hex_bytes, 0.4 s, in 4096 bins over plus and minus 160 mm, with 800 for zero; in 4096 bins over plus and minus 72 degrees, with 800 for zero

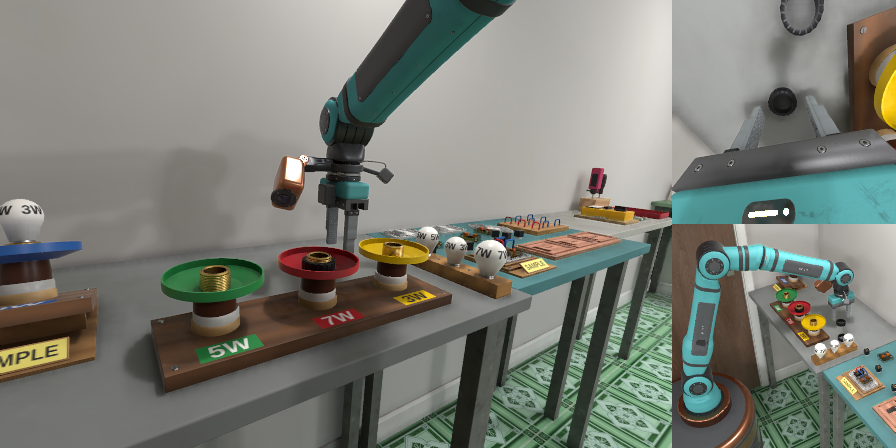R 16 172 632, 0 100 0, 47 0 -88, 58. Camera 978, 1 21 98, 100 -5 0

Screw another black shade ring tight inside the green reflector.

7DA7EC8447FF8007F2783
